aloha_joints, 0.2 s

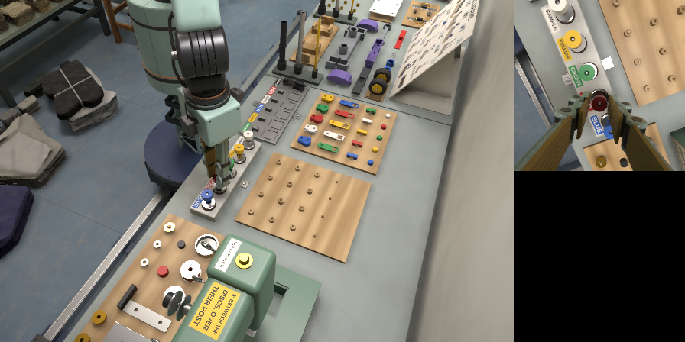R joints 51 44 113 1 23 -112, 473 -550 863, 0 0 -100, 87 -50 0, 32. Torso joints 149. Base. Camera 817 -1062 1590, -27 59 -76, 91 42 0
[0.895, 0.761, 1.977, 0.011, 0.404, -1.956, 0.18, 0.149, 0.000, 0.000, 0.000]

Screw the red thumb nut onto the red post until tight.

[0.895, 0.761, 1.976, 0.010, 0.407, -2.304, 0.18, 0.149, 0.000, 0.000, 0.000]
